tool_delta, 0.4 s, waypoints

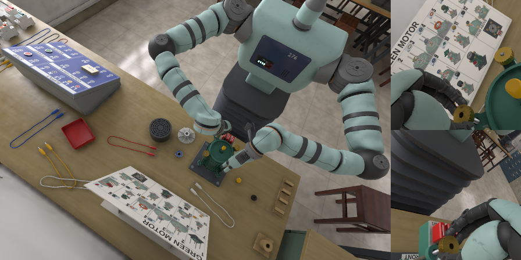R 196 669 324, 0 100 0, 93 0 36, 18, tips 13 24 104, 20 54 105, 5 55 105. L 230 672 191, 0 100 0, 80 0 60, 17, tips 13 -25 104, 21 -55 105, 5 -54 105. Base. Camera 1659, 13 89 44, 99 -15 0

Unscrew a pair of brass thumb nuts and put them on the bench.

R554499500500500526484t499505499i500498500m500497499 L466512490499499512485t500492498i499504499m499504499 B501500500
